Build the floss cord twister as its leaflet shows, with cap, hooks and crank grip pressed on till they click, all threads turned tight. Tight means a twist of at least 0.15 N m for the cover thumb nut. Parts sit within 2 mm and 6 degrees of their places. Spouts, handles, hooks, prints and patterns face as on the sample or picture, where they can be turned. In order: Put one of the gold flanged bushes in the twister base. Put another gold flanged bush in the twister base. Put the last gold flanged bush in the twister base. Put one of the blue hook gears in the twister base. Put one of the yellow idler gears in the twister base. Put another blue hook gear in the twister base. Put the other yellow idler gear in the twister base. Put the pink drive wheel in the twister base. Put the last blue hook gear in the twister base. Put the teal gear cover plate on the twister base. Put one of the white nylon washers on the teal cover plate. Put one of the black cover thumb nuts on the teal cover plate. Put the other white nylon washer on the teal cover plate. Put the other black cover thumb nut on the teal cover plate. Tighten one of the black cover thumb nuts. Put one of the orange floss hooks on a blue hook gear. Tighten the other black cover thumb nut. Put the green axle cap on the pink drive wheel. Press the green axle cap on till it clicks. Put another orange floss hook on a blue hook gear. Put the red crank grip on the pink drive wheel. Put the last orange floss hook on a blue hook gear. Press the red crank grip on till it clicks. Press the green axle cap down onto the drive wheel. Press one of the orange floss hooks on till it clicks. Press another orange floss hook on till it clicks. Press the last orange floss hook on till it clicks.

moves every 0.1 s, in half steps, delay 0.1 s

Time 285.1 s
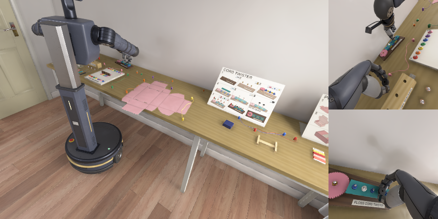C536 R414669688500600500587500549016t514532624i523563625m506563625r490542557l478541552e444616613 L336650680500600500416501446019t515470625i524437625m506436626r491459562l479461557e245593631

R501500498500456500500t500498500i500502500m500502500
R500498496498414499500t500497500i500503500m500503500e573482463
R501498496500394500500t500496500i500504500m500504500
R502498501499398502500t500494500i500505500m500506500r500500502l501499503
R502498501500436500500m500504500r499501505
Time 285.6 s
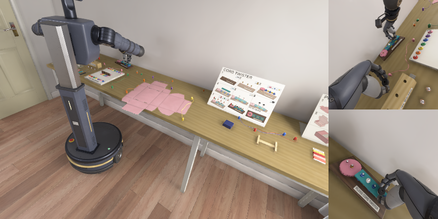C536 R415669688500600499536501593027t514527624i524568625m506569625r491541558l478540553e460612605 L337650680500600500416501446019t515470625i524437625m506436626r491459562l479461557e245593631

R501498503502476501500i500502500m500501500
Rr500500504l500500502
R500500500r500500502l500500502
Rt501504500i500496500m500497500r500499504l500500504
Rt501510500i500490500m500490500
